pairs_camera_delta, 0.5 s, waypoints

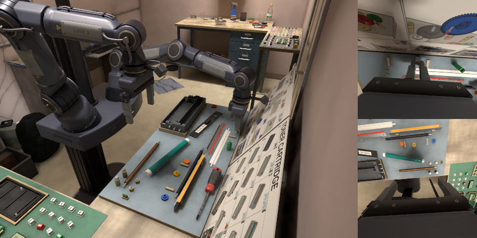R -118 -29 730, 2 83 55, -42 51 -75, 110. L 249 33 1000, 2 84 55, -43 50 -75, 11. Base. Camera 636, -2 -83 -55

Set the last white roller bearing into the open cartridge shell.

R: position x=+0 y=+0 z=+0 | L: position x=-8 y=-12 z=-7 grip=-3 | base forward=+0 left=+0 turn_left=+0.0
